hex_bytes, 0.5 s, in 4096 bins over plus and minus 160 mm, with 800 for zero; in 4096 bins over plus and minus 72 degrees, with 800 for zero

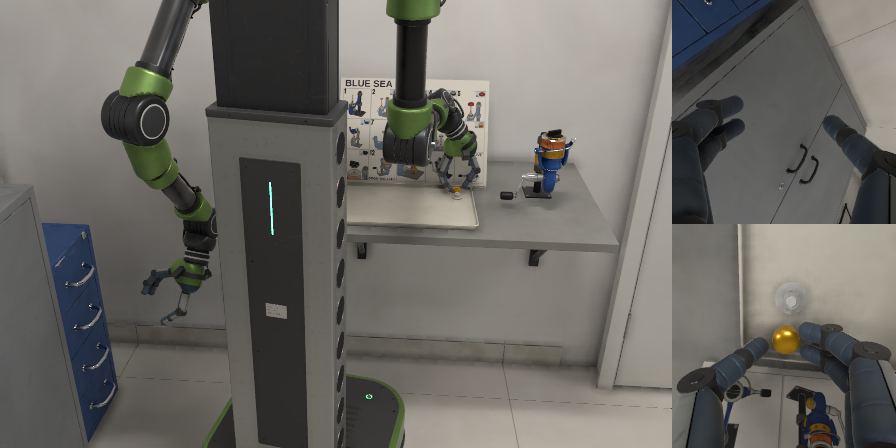R 330 780 1785, 0 100 0, -99 0 -12, 27, tips 0 -23 145, 12 22 147, -12 22 147. L -430 939 1432, -70 72 -5, 53 47 -70, 72, tips 0 45 145, 12 -44 146, -12 -44 146. Base. Camera 1567, 0 45 89, 100 0 0

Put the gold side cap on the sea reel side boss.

7FD80681A800800800D3C80082A7FF8007BF8018007C88018008008008008008006C3800800800800800800800800800800800800
